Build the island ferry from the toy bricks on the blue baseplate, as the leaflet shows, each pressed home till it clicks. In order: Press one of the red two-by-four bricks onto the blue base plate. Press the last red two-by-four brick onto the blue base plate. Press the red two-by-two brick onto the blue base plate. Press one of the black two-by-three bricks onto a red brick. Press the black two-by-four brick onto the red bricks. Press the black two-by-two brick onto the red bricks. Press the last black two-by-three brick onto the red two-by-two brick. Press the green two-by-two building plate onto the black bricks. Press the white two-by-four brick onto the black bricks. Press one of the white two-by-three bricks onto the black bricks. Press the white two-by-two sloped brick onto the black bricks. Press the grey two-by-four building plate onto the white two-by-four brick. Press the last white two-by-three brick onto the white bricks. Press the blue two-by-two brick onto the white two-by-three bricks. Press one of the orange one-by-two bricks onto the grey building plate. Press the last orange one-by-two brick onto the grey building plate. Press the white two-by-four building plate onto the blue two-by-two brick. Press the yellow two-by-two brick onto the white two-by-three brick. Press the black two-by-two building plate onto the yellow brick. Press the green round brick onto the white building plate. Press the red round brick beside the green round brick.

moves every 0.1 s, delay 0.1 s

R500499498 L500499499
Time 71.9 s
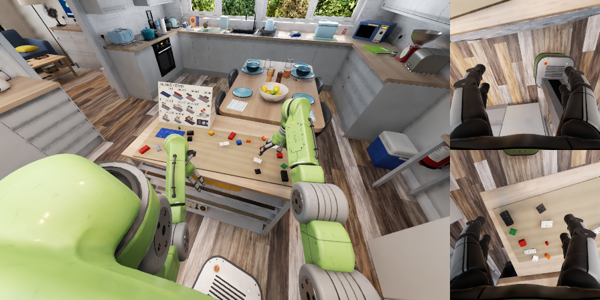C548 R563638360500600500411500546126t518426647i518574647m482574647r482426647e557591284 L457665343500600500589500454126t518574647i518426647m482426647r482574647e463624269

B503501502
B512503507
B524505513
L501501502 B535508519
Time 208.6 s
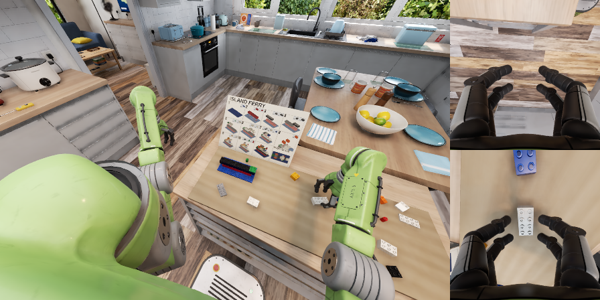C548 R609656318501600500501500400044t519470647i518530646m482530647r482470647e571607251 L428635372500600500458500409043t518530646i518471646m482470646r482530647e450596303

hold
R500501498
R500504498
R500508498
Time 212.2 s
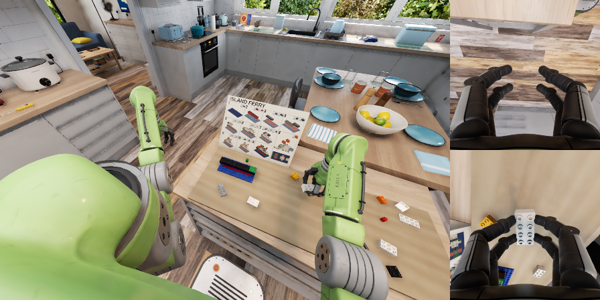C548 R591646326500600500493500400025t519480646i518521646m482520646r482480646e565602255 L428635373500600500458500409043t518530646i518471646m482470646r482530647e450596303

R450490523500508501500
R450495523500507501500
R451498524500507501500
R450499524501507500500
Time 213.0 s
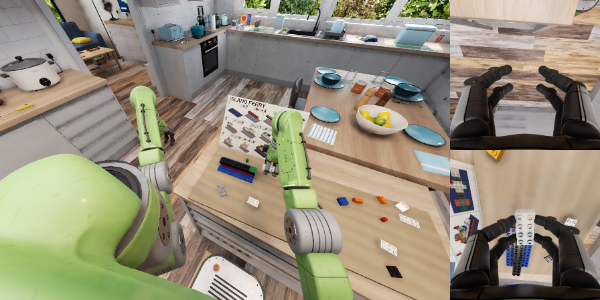C548 R547641347500600499471499404025t519480646i518521646m482520646r482480646e548599274 L428635372500600500458500409043t518530646i518471646m482470646r482530647e451596302

R457508520501507500500
R463511517501506500500
R471513513502504501500
R479513510502503501500
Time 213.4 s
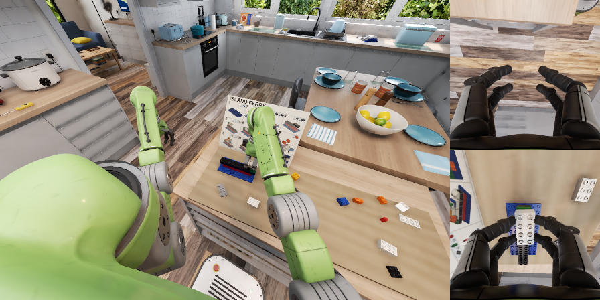C548 R532644355501600498463499407025t519480646i518521646m482520646r482480646e542598281 L428635372500600500458500409043t518530646i518471646m482470646r482530647e451596302

R488511506
R493509502501501501500
R498506500
hold
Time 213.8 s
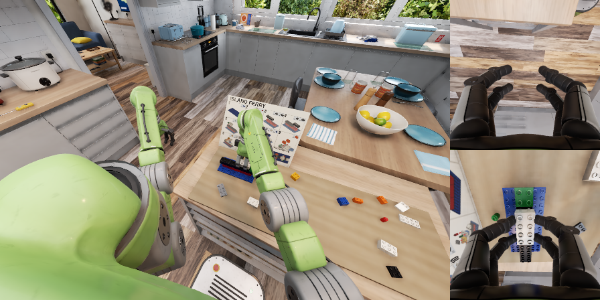C548 R525649358500600499460499408025t519480646i518521646m482520646r482480646e539600284 L428635372500600500457500409043t518530646i518471646m482470646r482530647e451596302

hold
hold
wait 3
R501499498
hold
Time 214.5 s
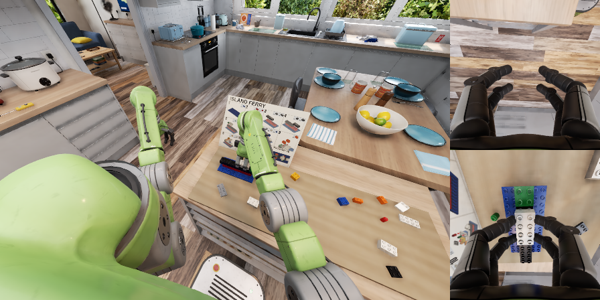C548 R525650359500600500460500408025t519480646i518521646m482520646r482480646e539601284 L428635372500600500458500409043t518530646i518471646m482470646r482530647e451596302

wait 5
R501499498
R502500498
R502501497
R502501497
R502501498500499500500
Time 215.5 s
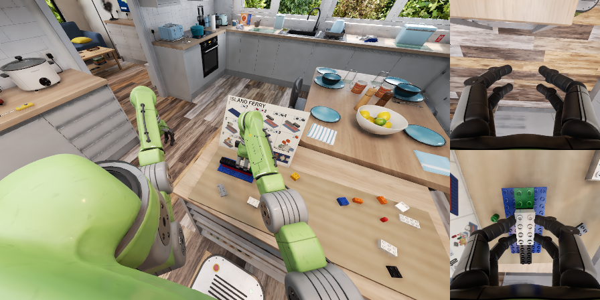C548 R525651358500600500460500408025t519480646i518521646m482520646r482480646e539601283 L428635372500600500458500409043t518530646i518471646m482470646r482530647e451596302

hold
R501501498
R500501498
R500501498t500525488i500463480m500462479r500536481
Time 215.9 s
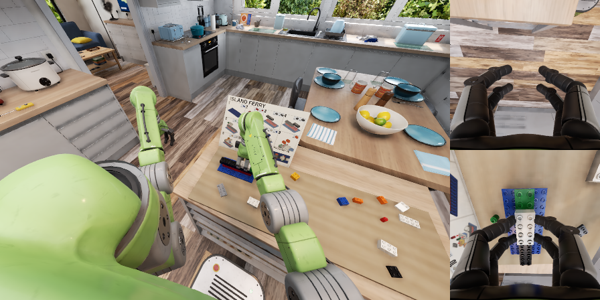C548 R526651358500600500461500408025t519480646i518521646m482521646r482480646e539601283 L428635372500600500458500409043t518530646i518471646m482470646r482530647e451596302

R500500498
hold
R501500498
hold
R501500499
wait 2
R501502499
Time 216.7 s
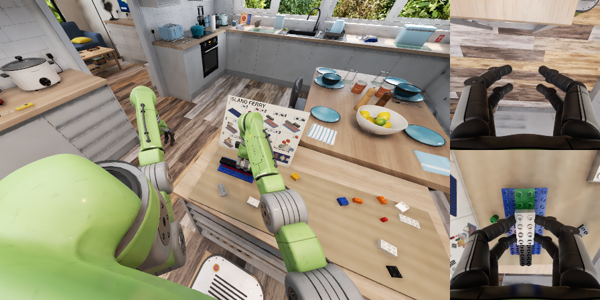C548 R526652358500600500461500408025t519480646i518521646m482521646r482480646e539601283 L428635372500600500458500409043t518530646i518471646m482470646r482530647e451596302

R501504498
R501508498
R501514498
R501518498
R501521498r500537480
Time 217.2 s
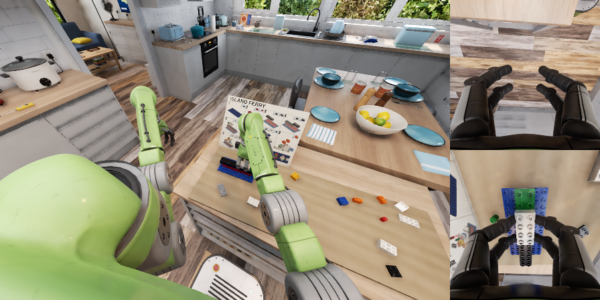C548 R526652359500600500461500408025t519480646i518521646m482521646r482480646e540602284 L428635373500600500458500409043t518530646i518471646m482470646r482530647e451597303

R501520498
hold
hold
R501514498
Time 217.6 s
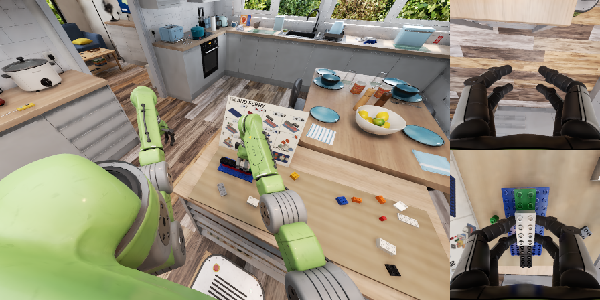C548 R526653361500600501461501408025t519481645i518521645m482521646r482480645e540603286 L428635373500600500458500409043t518530646i518471646m482470646r482530647e451597305

R501509497t500519492i500471488m500470487r500528487
R501506498t500507498i500489497m500489497r500510497e500499498 Le500501500
R501502498t500499500i500500501m500500501r500500501e499498499
R501501497i500501500m500501500r500499500
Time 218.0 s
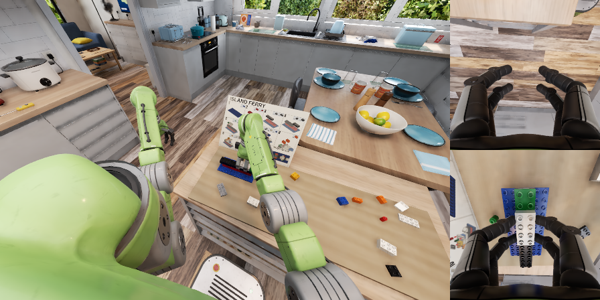C548 R526653359500600500461500408027t519480645i518523645m482522646r482480646e539602284 L428636373500600500457500409043t518530646i518471646m482470646r482530647e451597303

R501501497t500498500r500499500
Rt500498500i500501500m500501500r500499500
R500499498t500494500i500505500m500505500r500494500
Rt500493500i500507500m500507500r500492500
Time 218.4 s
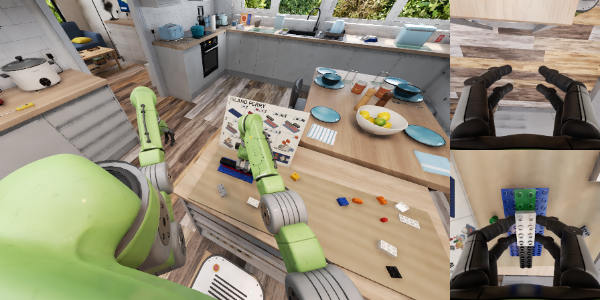C548 R526654358500600499461499408032t519477645i518525646m482524646r482477646e540602283 L428636372500600500458500409043t518530646i518471646m482470646r482530647e451597302

Rt500495501i500505501m500505500
Ri500502501
Rt500499501
hold
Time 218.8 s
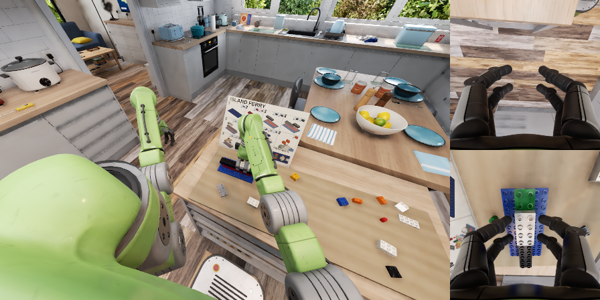C548 R526653358500600500461500408044t519470647i518530647m482530646r482470646e539602283 L428636372500600500458500409043t518530646i518471646m482470646r482530647e451597302

R501499498
hold
R501496498
R500493498
R500490498
R500487498
R501486495
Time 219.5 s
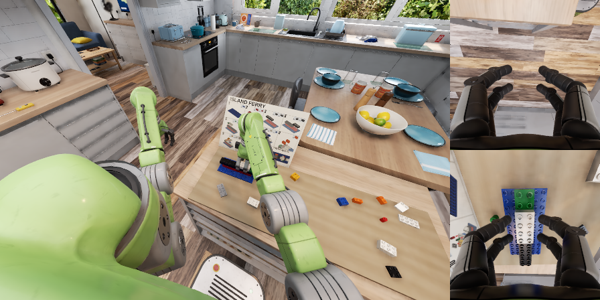C548 R526651358500600500461500408044t519470647i518530647m482530646r482470646e539601283 L428636372500600500458500409043t518530646i518471646m482470646r482530647e451597302

R502486490
R504488483500501500500
R505490475500502500500
R507495465500503500500
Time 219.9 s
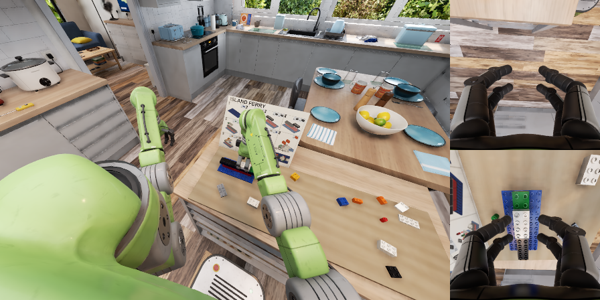C548 R526646355500600500460500408044t519470647i518530647m482530646r482470646e540600280 L428636372500600500458500409043t518530646i518471646m482470646r482530647e451597302

R508499457
R510505450499503499500
R510509446498504499500
R510513449498503500500
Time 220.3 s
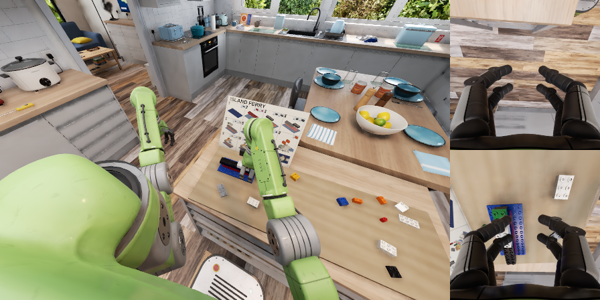C548 R530646336500600501456501410044t519470647i518530647m482530646r482470646e543608261 L428636372500600500458500409043t518530646i518471646m482470646r482530647e451597302

R509516455498502500500
R507518464499502500500
R505518472499502500500
R504515482
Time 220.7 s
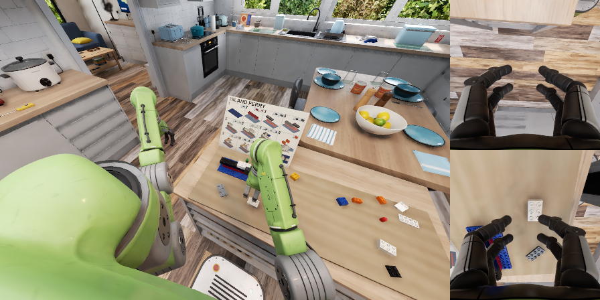C548 R533651321500600501453501412044t519470647i518530647m482530646r482470646e546614249 L428636373500600500458500409043t518530646i518471646m482470646r482530647e451597303

R503511489
R501507495
hold
hold
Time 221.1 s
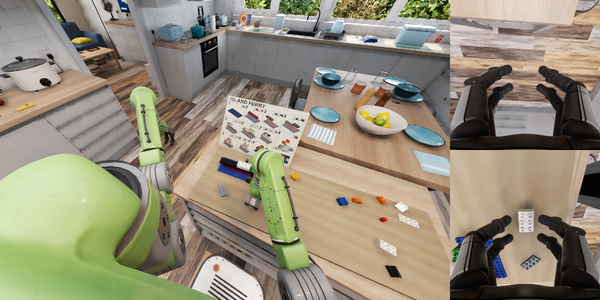C548 R534656316500600500452500412044t519470647i518530647m482530646r482470646e547618244 L428636373500600500457500409043t518530646i518471646m482470646r482530647e451597303

Re499491500
hold
hold
R500501498
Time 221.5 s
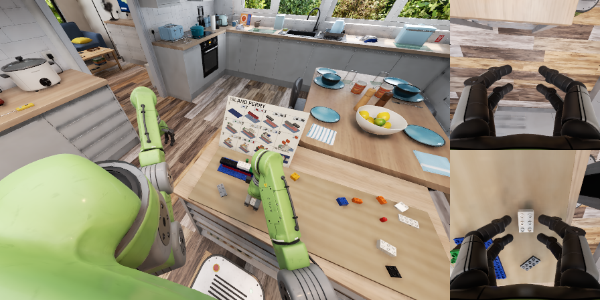C548 R534656316500600500452500412044t519470647i518530647m482530646r482470646e547617244 L428636373500600500458500409043t518530646i518471646m482470646r482530647e451597303

R500504498500501499500
R500508497
R500510497
R500511498
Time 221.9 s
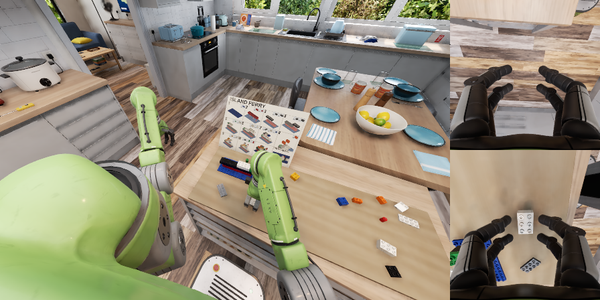C548 R534659316501600500452500413044t519470647i518530647m482530646r482470646e546618243 L428636373500600500458500409043t518530646i518471646m482470646r482530647e451597303

R500510499
R500509499
R500508498
R501505498
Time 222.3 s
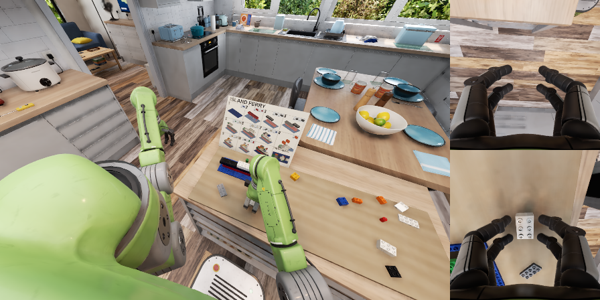C548 R533662316501600500452500413044t519470647i518530647m482530646r482470646e546621243 L428636373500600500458500409043t518530646i518471646m482470646r482530647e451597303

hold
hold
R500500499t500503500i500497500m500498500r500502500
Rt500509500i500491500m500492500r500508500
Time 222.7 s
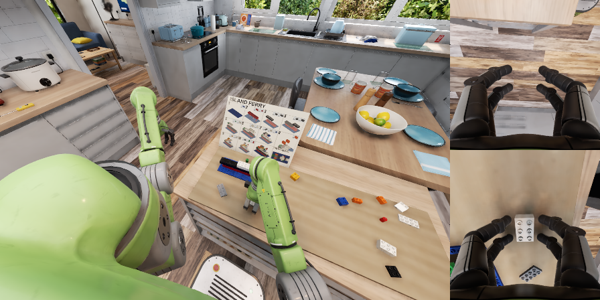C548 R534664316501600500452500412044t519471647i518530647m482530646r482470646e547621242 L428636373500600500458500409043t518530646i518471646m482470646r482530647e451597303

Rt500512500i500488500m500489500r500511500
Rt500505500i500495500m500490500r500511500
Ri500500499m500495500r500504500
Rt500507498i500490497m500492498r500506498e500497498
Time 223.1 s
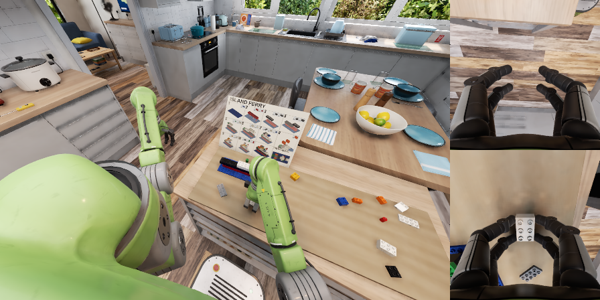C548 R533664316501600500452500412029t519478647i518523647m482522647r482478647e547621243 L428636373500600500458500409043t518530646i518471646m482470646r482530647e451597303

Rt500518493i500475490m500478491r500521491
Rt500526488i500464483m500466483r500533484
Ri500464483r500533484
Ri500465483r500532485
Rr500531485
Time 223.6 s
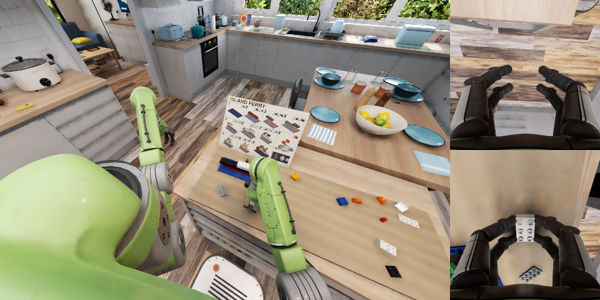C548 R533664316501600500452500413025t519480646i518521646m482521646r482479646e547621242 L428636373500600500458500409043t518530646i518471646m482470646r482530647e451597303

Rm500468484
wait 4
R500497499
R499493501
R497486506
R495479512500499500500
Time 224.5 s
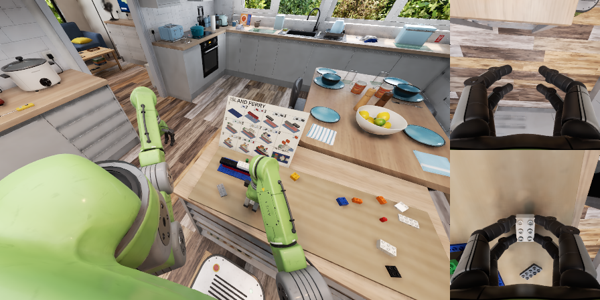C548 R533662317501600500452500412025t519480646i518521646m482521646r482479646e546620243 L428636373500600500458500409043t518530646i518471646m482470646r482530647e451597303

R492472521
R488467528500498501500
R485465536
R482466542501498500500
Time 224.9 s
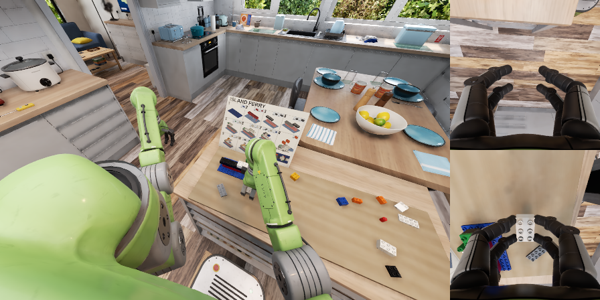C548 R529651326500600499453500412025t519480646i518521646m482521646r482479646e544613252 L428636373500600500458500409043t518530646i518471646m482470646r482530647e451597303

R480471546501497500500
R479478548501497500500
R480487547501498501500i500466484e486471544 Le500501501
R482495544502498501500
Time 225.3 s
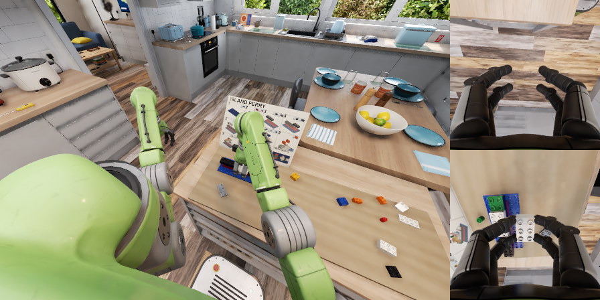C548 R520640348501600498457499410025t519480646i518521646m482521646r482479646e537597276 L428636372500600500458500409043t518530646i518471646m482470646r482530647e451598302

R484504538502498501500
R487511531502498500500
R490514522
R494516515
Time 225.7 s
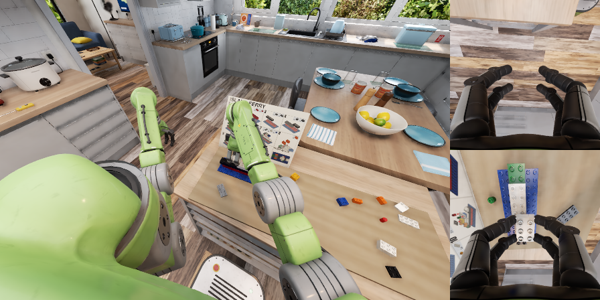C548 R514643362501600498459499409025t519480646i518521646m482521646r482479646e533590288 L428636372500600500458500409043t518530646i518471646m482470646r482530647e451598302

R497517508502500501500
R499516503
R501512499
R501507498
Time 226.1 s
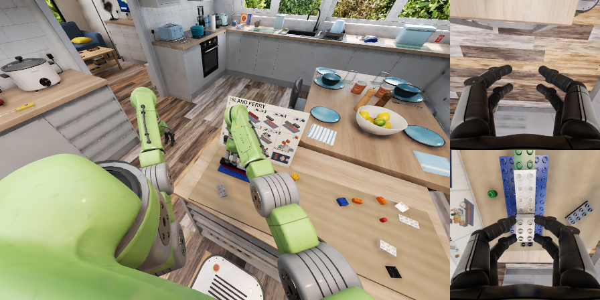C548 R513649364501600499459499409025t519480646i518521646m482521646r482479646e532591290 L428636372500600500458500409043t518530646i518471646m482470646r482530647e451598302

hold
R500501498
hold
hold
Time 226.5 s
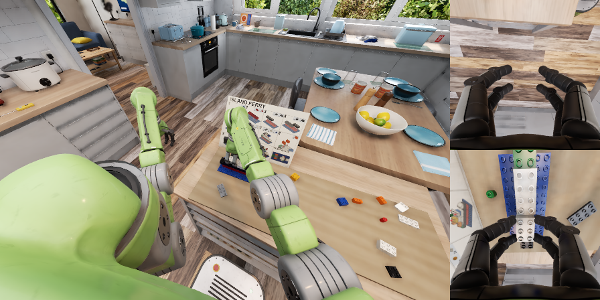C548 R513651364500600500459500409025t519480646i518521646m482521646r482479646e532593289 L428636372500600500458500409043t518530646i518471646m482470646r482530647e451598302

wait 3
R501500497500499500500
R501501497500498500500
R501501497500498499500
R501501497500498499500
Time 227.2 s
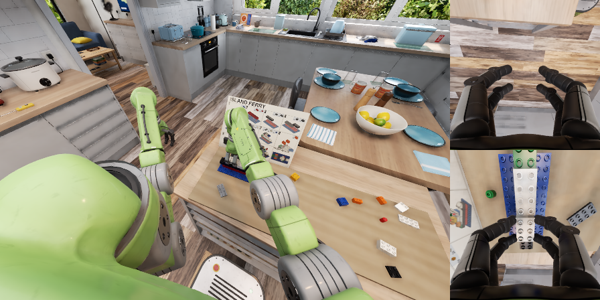C548 R513651364500600500461500408025t519480646i518521646m482521646r482479646e532593289 L428636372500600500458500409043t518530646i518471646m482470646r482530647e451598302

R501501497
R501501497
R501501497
R501501498
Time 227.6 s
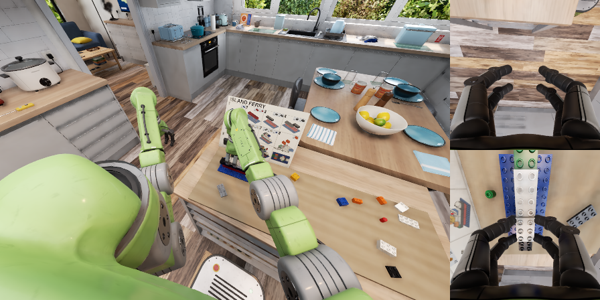C548 R513652364501600499462500408025t519480646i518522646m482521646r482479646e532593289 L428636372500600500458500409043t518530646i518471646m482470646r482530647e451598302

hold
R500500498
R501500497
hold
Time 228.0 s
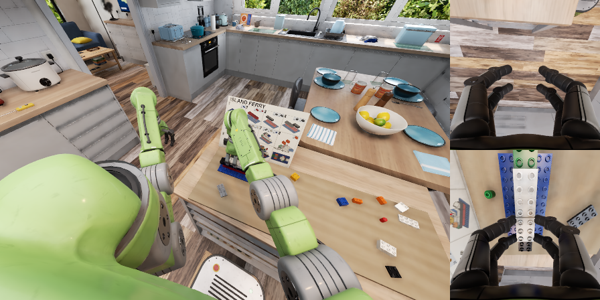C548 R513652364501600499462500408025t519480646i518522646m482521646r482479646e532594289 L428636372500600500458500409043t518530646i518471646m482470646r482530647e451598302

R501500498
hold
R501500499
hold
